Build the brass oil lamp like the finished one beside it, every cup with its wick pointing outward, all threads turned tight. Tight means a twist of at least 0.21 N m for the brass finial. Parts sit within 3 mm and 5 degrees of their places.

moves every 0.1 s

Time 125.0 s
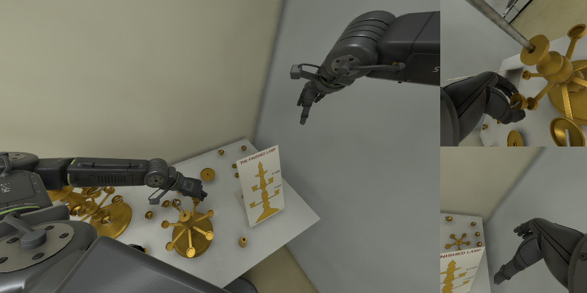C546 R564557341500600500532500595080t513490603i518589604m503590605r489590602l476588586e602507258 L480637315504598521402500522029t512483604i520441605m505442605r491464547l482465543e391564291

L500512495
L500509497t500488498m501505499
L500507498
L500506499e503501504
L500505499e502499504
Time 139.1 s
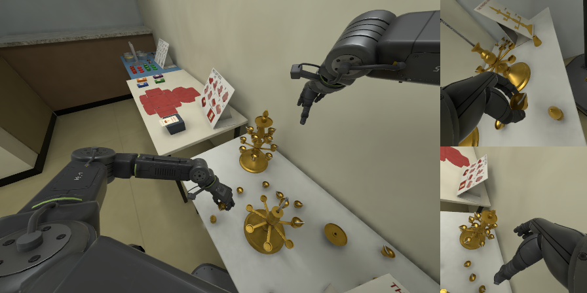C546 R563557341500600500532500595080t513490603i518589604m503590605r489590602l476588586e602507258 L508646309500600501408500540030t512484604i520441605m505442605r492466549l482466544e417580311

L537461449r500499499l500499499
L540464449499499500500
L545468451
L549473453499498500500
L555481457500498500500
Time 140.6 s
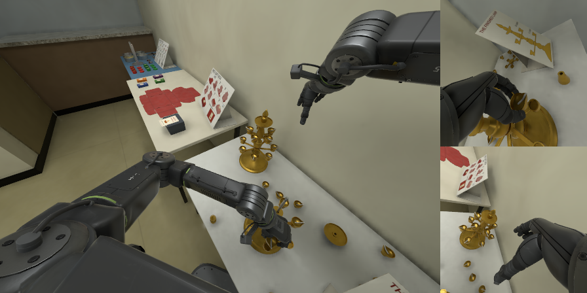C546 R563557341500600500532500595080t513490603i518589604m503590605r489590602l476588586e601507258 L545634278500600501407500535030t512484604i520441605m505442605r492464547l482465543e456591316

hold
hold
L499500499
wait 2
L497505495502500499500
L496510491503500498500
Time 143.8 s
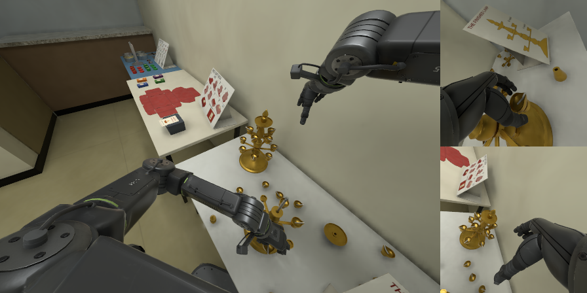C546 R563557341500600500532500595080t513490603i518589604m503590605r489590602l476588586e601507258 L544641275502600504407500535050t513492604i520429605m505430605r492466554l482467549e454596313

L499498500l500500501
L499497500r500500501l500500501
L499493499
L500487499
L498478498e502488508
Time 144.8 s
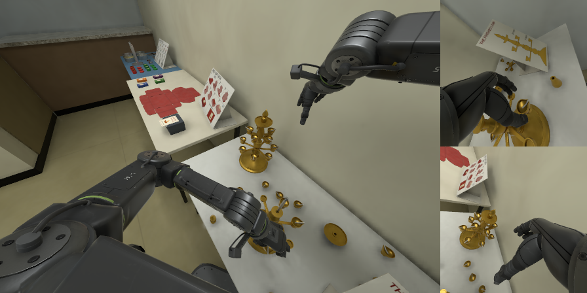C546 R563557341500600500532500595080t513490603i518589604m503590605r489590602l476588586e601507258 L538627271502600505406500535050t513492604i520429605m505430605r492466556l482467550e452591316

L491494495
hold
hold
hold
hold
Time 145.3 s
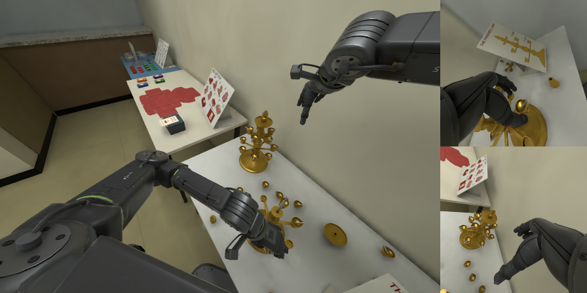C546 R563557341500600500532500595080t513490603i518589604m503590605r489590602l476588586e601507258 L536626271502600504406500535050t513492604i520429605m505430605r492466556l482467550e451590316

B497504500
B493512500
B488521500
B482529500
B477536500
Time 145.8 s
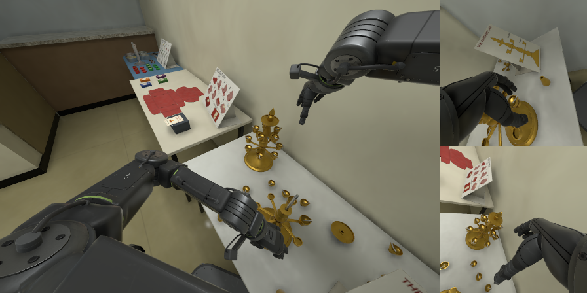C546 R563557341500600500532500595080t513490603i518589604m503590605r489590602l476588586e602507258 L536626271501600504406500535050t513492604i520429605m505430605r492466556l482467550e452590316

B474543500
B471549501
B467554501
B465557500
B464559500
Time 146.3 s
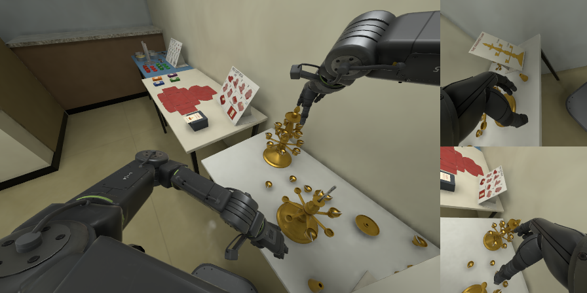C546 R563557341500600500532500595080t513490603i518589604m503590605r489590602l476588586e605507258 L536626271502600504407500535050t513492604i520429605m505430605r492466556l482467550e454590317

B464560500
B464559500
B465557500
B467554500
B469550500
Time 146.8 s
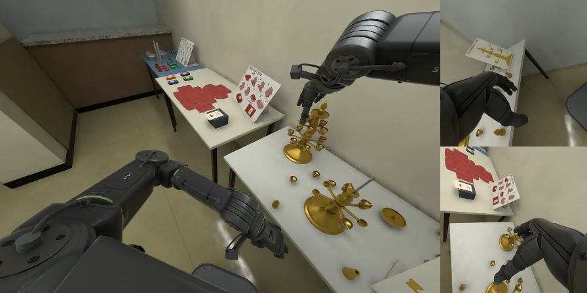C546 R564557341500600500532500595080t513490603i518589604m503590605r489590602l476588586e605507259 L537626271502600504407500535050t513492604i520429605m505430605r492466556l482467550e455590317

B472545500
B477538501
B482531500
B486523500
B491515500
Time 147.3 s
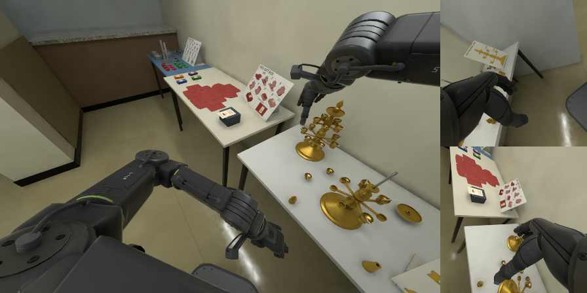C546 R564557341500600500532500595080t513490603i518589604m503590605r489590602l476588586e604507258 L537626271502600504407500535050t513492604i520429605m505430605r492466556l482467550e453590317

hold
hold
hold
hold
hold
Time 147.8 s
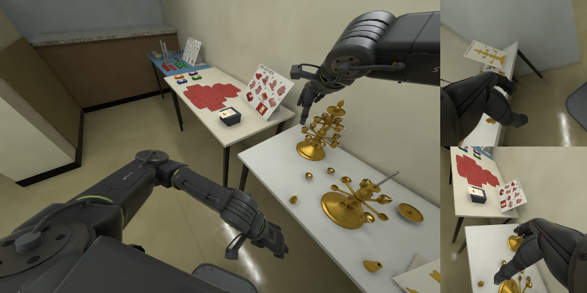C546 R563557341500600500532500595080t513490603i518589604m503590605r489590602l476588586e601507258 L536627271502600504406500535050t513492604i520429605m505430605r492466556l482467550e450590316

hold
hold
hold
hold
L500500499
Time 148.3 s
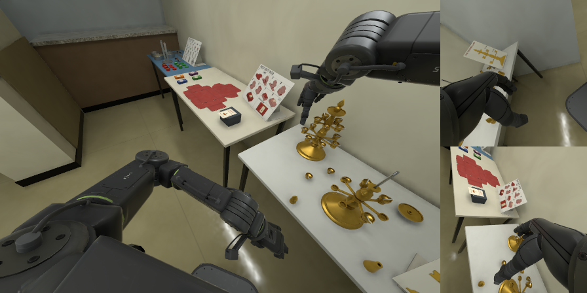C546 R563557341500600500532500595080t513490603i518589604m503590605r489590602l476588586e601507258 L536626271502600504407500535050t513492604i520429605m505430605r492466556l482467550e451590316

R499502498 L499502499
R499505498e500507501 L499506499e500506500
R499510499e500512501 L499511499e500511500
R500515499e499518501 L500515499e500516501
R500519500e499521501 L500519499e500520501
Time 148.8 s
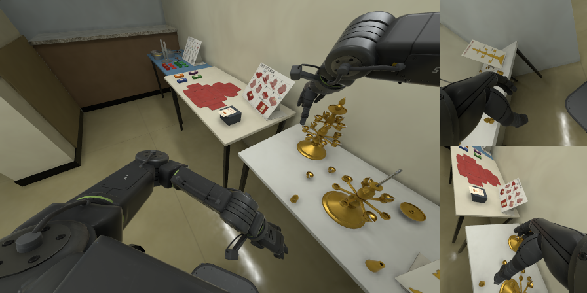C546 R563557341500600500532500595080t513490603i518589604m503590605r489590602l476588586e602506258 L536627271502600504407500535050t513492604i520429605m505430605r492466556l482467550e451590316

R499523499e499525501 L500523499e500524501
R499527499e500528501 L499527499e499527500
R499530498e500530502 L499531499e499529499
R499533499e501531502 L499533499e498530499
R499532499e500530502 L500532499e499530499
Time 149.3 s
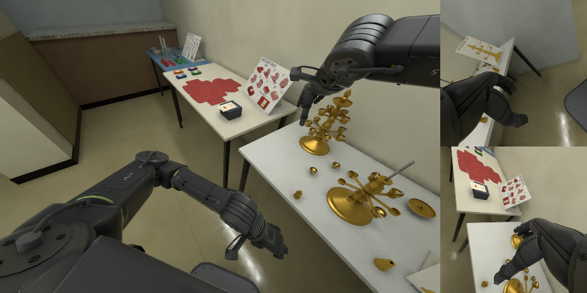C546 R563558341500600500532500595080t513490603i518589604m503590605r489590602l476588586e602506258 L536628271502600504407500535050t513492604i520429605m505430605r492466556l482467550e451590316

R500531499e500530502 L500531499e499529499
R500528499e500529501 L500529499e499528500
R500527499e500529501 L499528499e499528500
R499527499e500529501 L499527499e499528500
R499526499e499528501 L499526499e500527501
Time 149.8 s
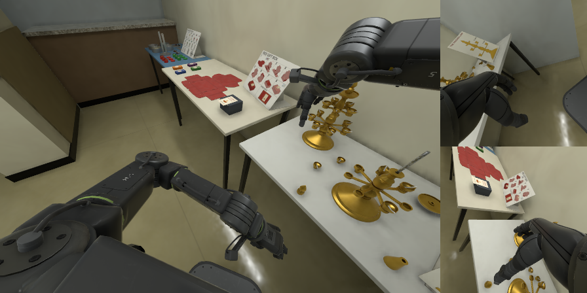C546 R563559341500600500532500595080t513490603i518589604m503590605r489590602l476588586e602507258 L536628271502600504407500535050t513492604i520429605m505430605r492466556l482467550e451590316

R499527499e499529501 L499527499e500527501
R499528499e500529501 L500528499e500528501
R499528499e500529501 L500528499e500528500
R499527499e500528501 L500527500e500527500
R500526499e500528501 L499526500e499527500
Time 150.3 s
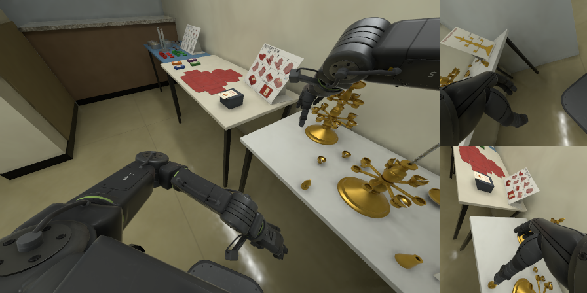C546 R563559341500600500532500595080t513490603i518589604m503590605r489590602l476588586e602507258 L536628271502600504407500536050t513492604i520429605m505430605r492466556l482467550e451590316

R500527499e500528501 L499527500e499527500
R500527499e500528501 L499528499e499528500
R499527499e500528501 L500528499e500527500
R499526499e500528501 L500527499e500527500
R499526499e500528501 L500526499e500527500
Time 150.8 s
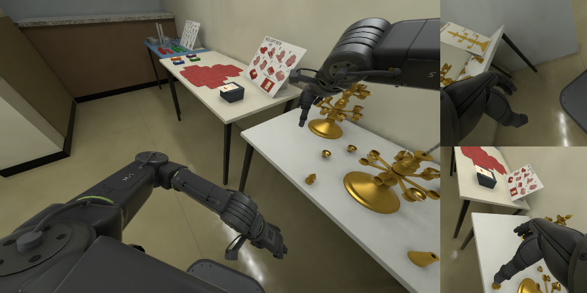C546 R563559341500600500532500595080t513490603i518589604m503590605r489590602l476588586e602507258 L536629271502600504407500535050t513492604i520429605m505430605r492466556l482467550e451590316

R500526499e500528501 L500526499e500527500
R500526499e500528501 L499526499e500526500
R500526499e500527501 L499526499e500526501
R499526499e499527501 L499526499e500526501
R499526499e499528501 L500526499e500527501
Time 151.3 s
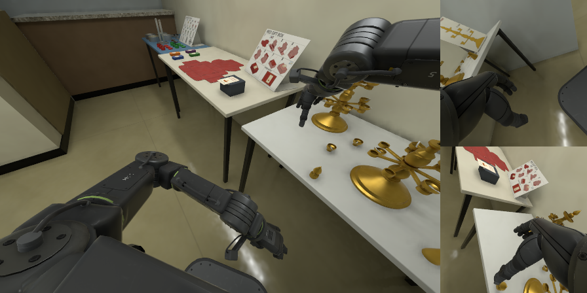C546 R563559341500600500532500595080t513490603i518589604m503590605r489590602l476588586e602507258 L536628271502600504406500535050t513492604i520429605m505430605r492466556l482467550e451590316

R499527499e499529501 L500527500e500528500
R499528499e500529501 L500528500e500528500
R500527499e500529501 L500528500e500528500
R500527499e500529501 L499528499e500528500
R500527499e500529501 L499527499e500528500
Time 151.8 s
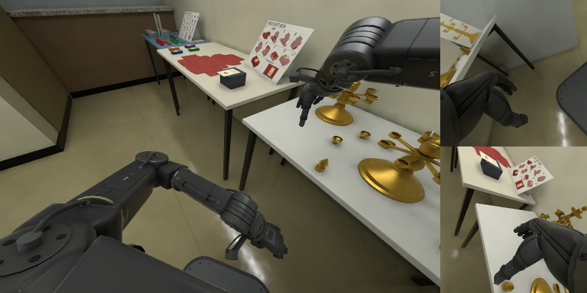C546 R564558341500600500532500595080t513490603i518589604m503590605r489590602l476588586e602507258 L536628271502600504407500535050t513492604i520429605m505430605r492466556l482467550e451590316

R499527499e499529501 L499527499e500528500
R499528499e499529501 L500528500e500528500
R499528499e500529501 L500529500e500528500
R500527499e500528501 L500527500e500527500
R500526499e500528501 L500526499e500527500
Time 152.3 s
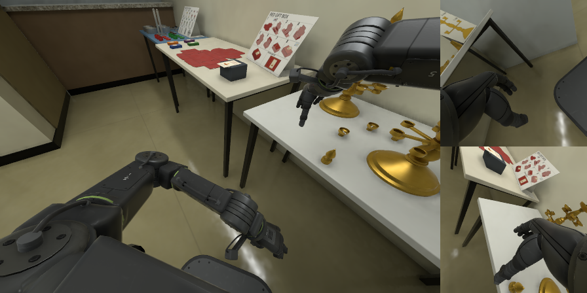C546 R563558341500600500532500595080t513490603i518589604m503590605r489590602l476588586e602507258 L536628271502600504407500535050t513492604i520429605m505430605r492466556l482467550e451590316

R500526499e500528501 L500526499e500527500
R499526499e499528501 L500527499e500527500
R499527499e499528501 L499527499e500527500
R499526499e499528501 L499527499e500527501
R500524499e499528500 L499524499e500526501
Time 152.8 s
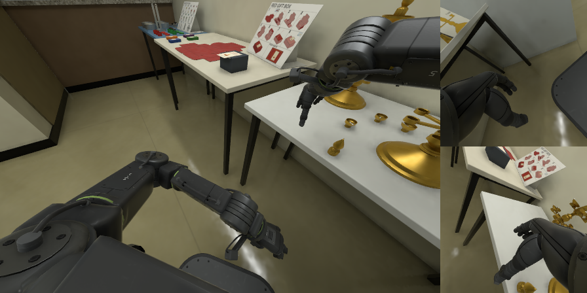C546 R563558341500600500532500595080t513490603i518589604m503590605r489590602l476588586e602507258 L536628271502600504407500535050t513492604i520429605m505430605r492466556l482467550e451590316

R500521500e499526500 L500521500e501524502
R500517500e499521500 L500516500e501520502
R499512499e499515501 L500512500e501514501
R499507499e500509501 L500508499e500509500
hold
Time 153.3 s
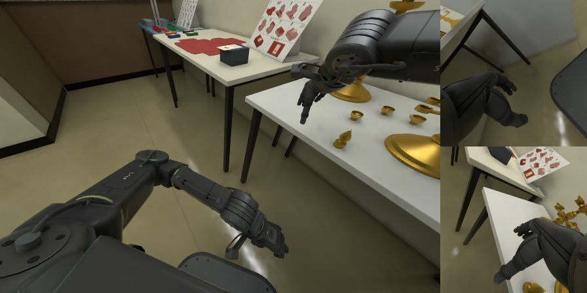C546 R563556341500600500532500595080t513490603i518589604m503590605r489590602l476588586e602507258 L537626271502600504407500535050t513492604i520429605m505430605r492466556l482467550e451590317

hold
hold
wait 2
L499500500t500501500i500498500m500503499
Lt500507501i498492501m499517492
Lt500513500i495486500m499529477
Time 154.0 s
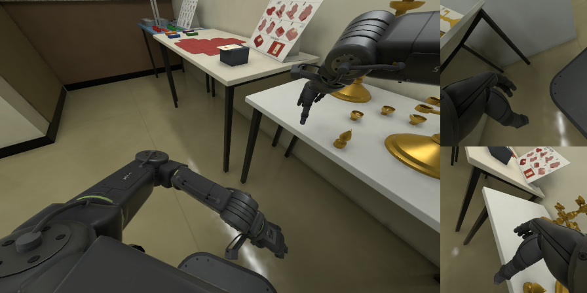C546 R563557341500600500532500595080t513490603i518589604m503590605r489590602l476588586e602507258 L536627271502600504407500535052t513496605i519423606m505441600r492466556l482467550e451590316

Lt500516499i495485499m500528465
Lt500512498i495491498m501517470
hold
Lm500502494
Lm500500496
L499501499t500498501i500502501m500499496
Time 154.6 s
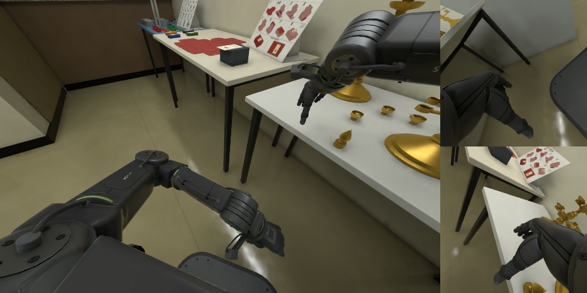C546 R563557341500600500532500595080t513490603i518589604m503590605r489590602l476588586e602507258 L536627271502600504407500535060t513511603i513412604m505464565r492466556l482467550e451590317

L493509492497498501500t500493501i500508501
L484519485493496501500t500489501i500511501m500500499
L475531476488493502500t500488501i500512500
L468539470484491503500i500512500
L465544466482490503500i500506500
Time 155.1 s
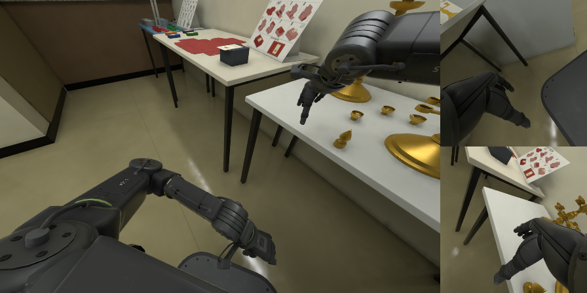C546 R563557341500600500532500595080t513490603i518589604m503590605r489590602l476588586e602507258 L530635265500600494404502529039t513497606i513427605m505463563r492466556l482467550e443597311

L464546464480489504500t500496498i500506500
L465547465479489504500t500492499i500504500
R500500499 L467546465479488504500t500499500i500504500
L469545467479488504500t500495500i500509499m500500498r500500498l500500499
L471544468479488504500t500497500i500501500m500500499r499500500l500500501
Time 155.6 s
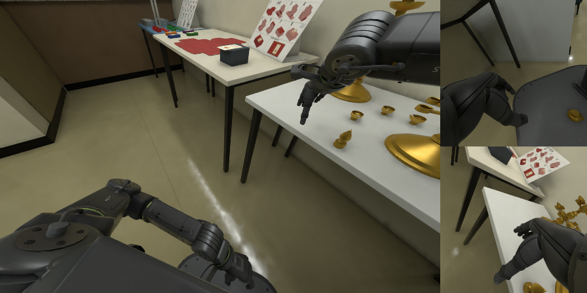C546 R564557341500600500532500595080t513490603i518589604m503590605r489590602l476588586e602507258 L516653250498594466401502513030t513492605i513435605m505463562r492466555l482467550e426605298

L474544469481490503500i500502500l501500500
L476545469485491502500i500496501m500500501r500500501l500500501
L477547467490494502500i500497500
L480548466
L485544469
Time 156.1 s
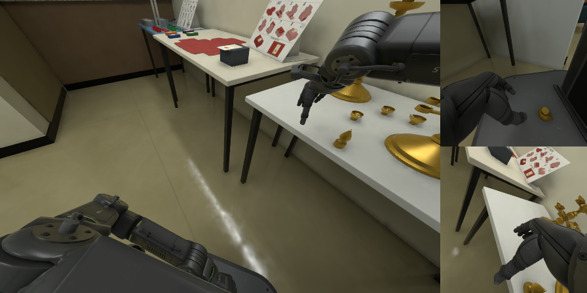C546 R564557341500600500532500595080t513490603i518589604m503590605r489590602l476588586e602507258 L507672237499585447400500502027t513488605i513434605m505463562r492466556l482467550e420609287

L490537474
L495524482
hold
hold
L499501499
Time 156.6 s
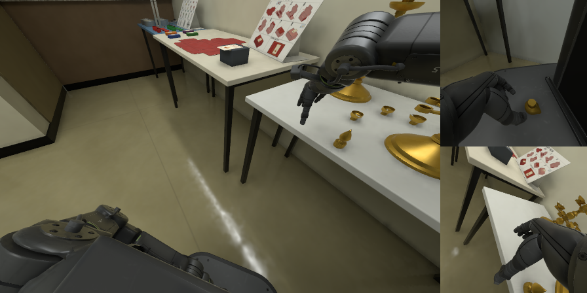C546 R564557341500600500532500595080t513490603i518589604m503590605r489590602l476588586e602507258 L504681230499585447400500502027t513488605i513433605m505463562r492466556l482467550e420613282

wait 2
L500500500
hold
L501500501
hold
L501500500
hold
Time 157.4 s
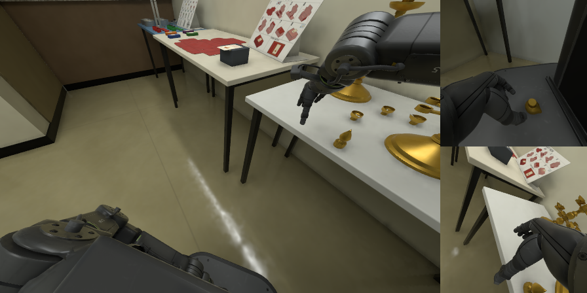C546 R564557341500600500532500595080t513490603i518589604m503590605r489590602l476588586e602507258 L504682230499585447400500502027t513488605i513433605m505463562r492466556l482467550e420613282

hold
L502506492
L503511485
L503517479
L503520478
L501520481
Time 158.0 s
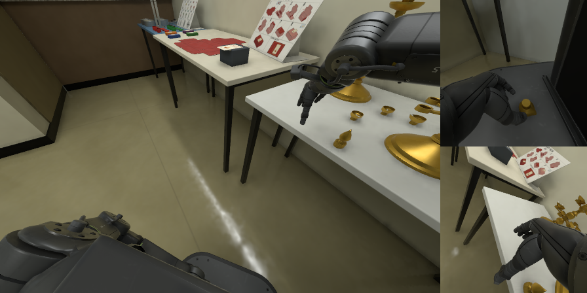C546 R564557341500600500532500595080t513490603i518589604m503590605r489590602l476588586e602507258 L505686225499585447400500502027t513488605i513433605m505463562r492466556l482467550e423616277

L501517485
L500511491
hold
hold
hold
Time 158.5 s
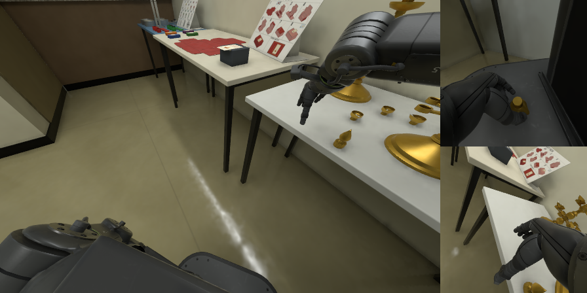C546 R564557341500600500532500595080t513490603i518589604m503590605r489590602l476588586e602507258 L505691221499585447400500502027t513488605i513433605m505463562r492466556l482467550e424618274

hold
Lt500495500i500505500
hold
Lt500495500i500505500
Lt500496500i500505500
Lt500496500
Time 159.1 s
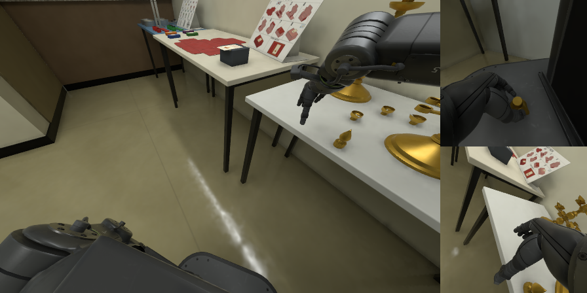C546 R564557341500600500532500595080t513490603i518589604m503590605r489590602l476588586e602507258 L505691221499585447400500502018t513483605i513440605m505463562r492466556l482467550e424618274

Lt500496500i500505500
Lt500496500i500505500
Lt500496500
Lt500495500i500505500
Lt499495500i500505500
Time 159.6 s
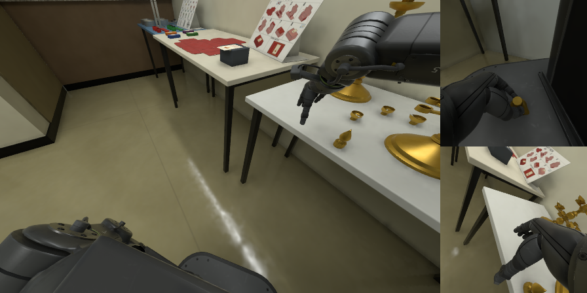C546 R564557341500600500532500595080t513490603i518589604m503590605r489590602l476588586e602507258 L505691221499585447400500502009t513477605i513446605m505463562r492466556l482467550e424618274

Lt499495500i500505500
Lt500497499i500503499
Lt501491497i501509497m500500499r500500498l501500498
Lt501485495i502514495m500500497
L500498499t502483494i503516494r500500497
L500494499i503517494m500500497l501500498
